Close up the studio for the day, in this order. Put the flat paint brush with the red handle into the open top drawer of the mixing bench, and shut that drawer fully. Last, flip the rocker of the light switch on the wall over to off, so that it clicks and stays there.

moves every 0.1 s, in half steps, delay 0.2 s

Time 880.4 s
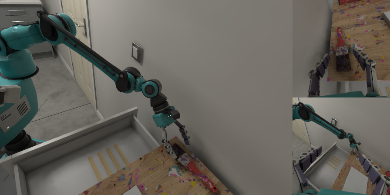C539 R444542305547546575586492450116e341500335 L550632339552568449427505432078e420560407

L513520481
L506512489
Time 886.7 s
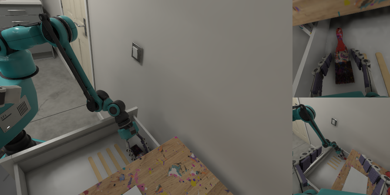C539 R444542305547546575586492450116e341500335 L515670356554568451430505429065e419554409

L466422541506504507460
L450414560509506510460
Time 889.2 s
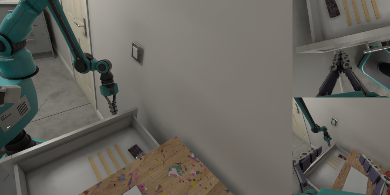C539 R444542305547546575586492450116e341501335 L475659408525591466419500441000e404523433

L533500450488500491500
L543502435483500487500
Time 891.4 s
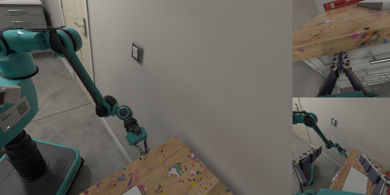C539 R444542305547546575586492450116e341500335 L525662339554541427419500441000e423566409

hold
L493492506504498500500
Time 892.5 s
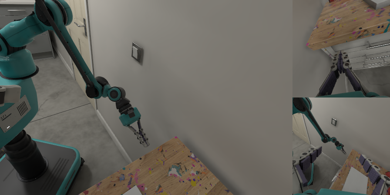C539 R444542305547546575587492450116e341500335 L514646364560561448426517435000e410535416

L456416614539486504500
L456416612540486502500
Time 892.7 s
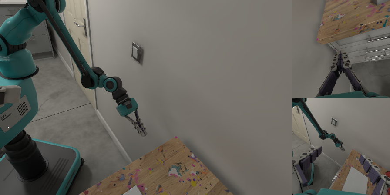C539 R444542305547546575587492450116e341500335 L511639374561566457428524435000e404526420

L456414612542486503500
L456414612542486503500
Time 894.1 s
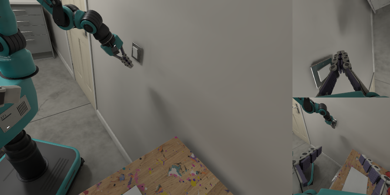C539 R444542305547546575587492450116e342501335 L488593437559575530441565452000e355499436

L484472532
hold
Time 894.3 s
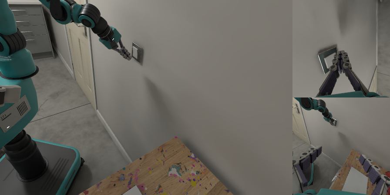C539 R444542305547546575586492450116e342501335 L486587444558573537442569456000e351499436

hold
hold
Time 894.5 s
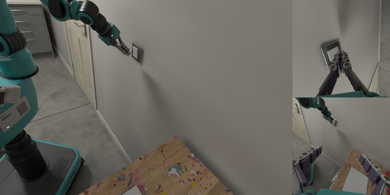C539 R444542305547546575586492450116e342501335 L484585447557571541442570458000e350499437

hold
hold
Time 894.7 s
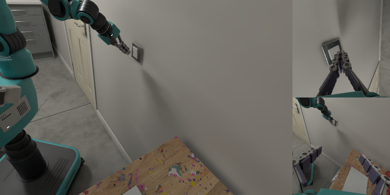C539 R444542305547546575586492450116e342501335 L484585447557571541443571458000e350499437

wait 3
L503496503
L511494510
L519494518
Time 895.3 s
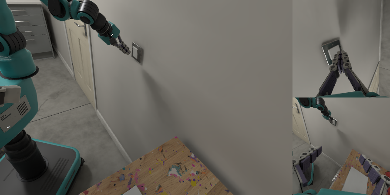C539 R444542305547546575586492450116e342501335 L485585447557571541443571458000e350499437

L525494520
L523496519
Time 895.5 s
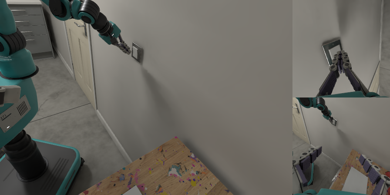C539 R444542305547546575586492450116e341501335 L486585449557571541443571458000e352499437

L520496516
L515496512
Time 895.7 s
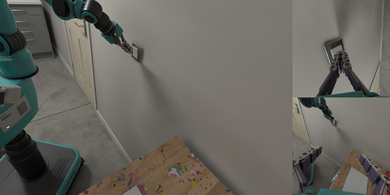C539 R444542305547546575586492450116e341501335 L489585451557571541442570458000e353499437

L514496509501498498500
L512498509
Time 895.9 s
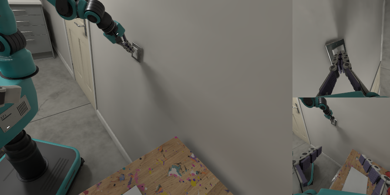C539 R444542305547546575586492450116e341501335 L490585452557571541442570458000e355499437

L511498506
L507498505
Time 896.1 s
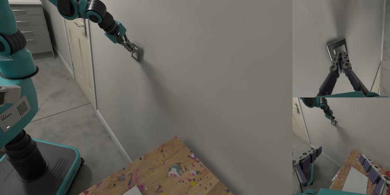C539 R444542305547546575586492450116e341501335 L491584453557571542443571458000e356499436

hold
hold
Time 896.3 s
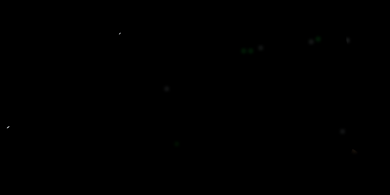C539 R444542305547546575586492450116e341501335 L492585453557571542443571458000e356499436

hold
L488494491
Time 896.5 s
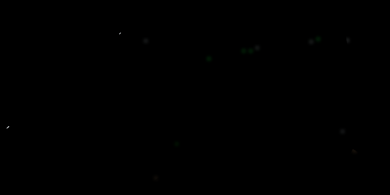C539 R444542305547546575586492450116e341501335 L492585453557571542443571458000e357500436

L473490480
L448484462
L427476445500500500540
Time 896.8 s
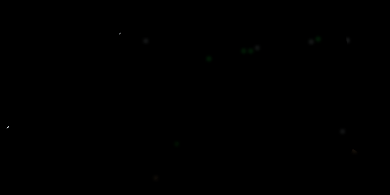C539 R444542305547546575586492450116e342501335 L492584453557571542443571458000e355499436

L413472436500500500540
L413472436500500500540
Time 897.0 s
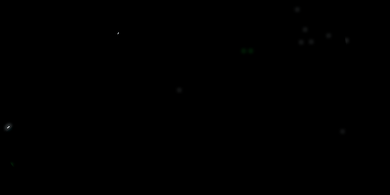C539 R445542305547546575587492451116e342501335 L488583450557571542443571458000e350499437

L430476448500500500540
L450484462500500500540
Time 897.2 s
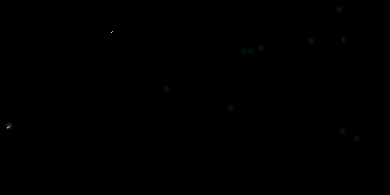C539 R444542305547546575587492450116e342501335 L480581445557571542443571458000e343498438

L472490479500498500540
L485494488500500500540
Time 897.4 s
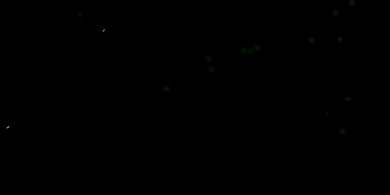C539 R444542305547546575586492450116e342501335 L475579440557571542443571458000e339498439

L494496493500500500540
L495498496499500502540
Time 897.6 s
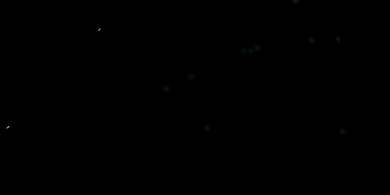C539 R444542305547546575586492450116e342501335 L472578439557570542444571458041e338498439

L497498497500500500540
L497498497500500500539
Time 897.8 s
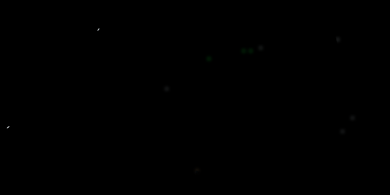C539 R444542305547546575586492450116e342501335 L472578439557570542443571458064e338498439

hold
hold
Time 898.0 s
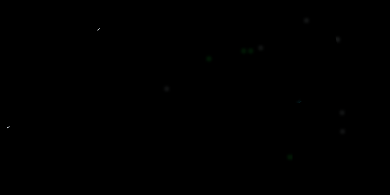C539 R444542305547546575586492450116e342501335 L472578439557571542443571458096e338498439

hold
hold
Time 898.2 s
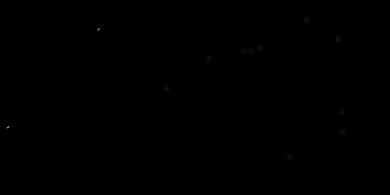C539 R444542305547546575586492450116e342501335 L472578439557571542443571458116e338498439

hold
hold
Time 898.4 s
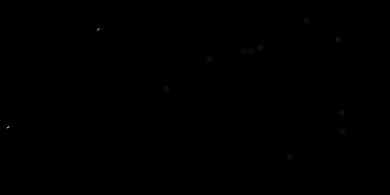C539 R444542305547546575586492450116e342501335 L472578439557571542443571458116e338498439

hold
hold
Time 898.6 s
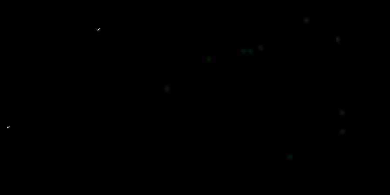C539 R444542305547546575586492450116e342501335 L472578439557571542443571458116e338498439

hold
hold
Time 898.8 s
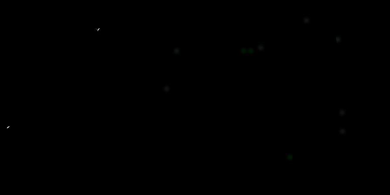C539 R444542305547546575586492450116e342501335 L472578439557571542443571458116e338498439

hold
hold
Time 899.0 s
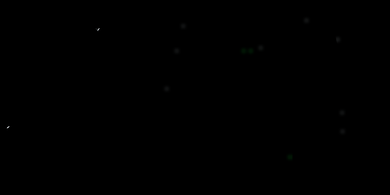C539 R444542305547546575586492450116e342501335 L472578439557571542443571458116e338498439

done
